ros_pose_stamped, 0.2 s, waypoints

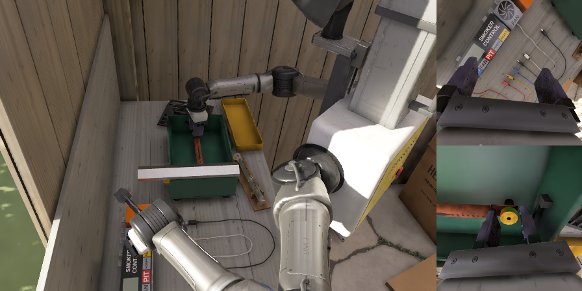R 585 -6 87, 0 0 -100, 90 -43 0, 34. L 240 483 249, 40 -23 -89, -20 -97 16, 94. Base. Camera -161 768 965, 47 -58 -66, -74 -67 6
right_pose: {position: {x: 0.5846, y: -0.0062, z: 0.0866}, orientation: {x: -0.847, y: -0.532, z: 0.002, w: 0.001}}
right_gripper: {position: 0.0345}
left_pose: {position: {x: 0.2400, y: 0.4833, z: 0.2490}, orientation: {x: 0.968, y: -0.081, z: 0.215, w: 0.100}}
left_gripper: {position: 0.0940}
base: {forward: 0.0000, left: 0.0000, turn_left: 0.000}

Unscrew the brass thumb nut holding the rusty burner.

right_pose: {position: {x: 0.5842, y: -0.0058, z: 0.0859}, orientation: {x: -0.948, y: -0.318, z: 0.001, w: -0.003}}
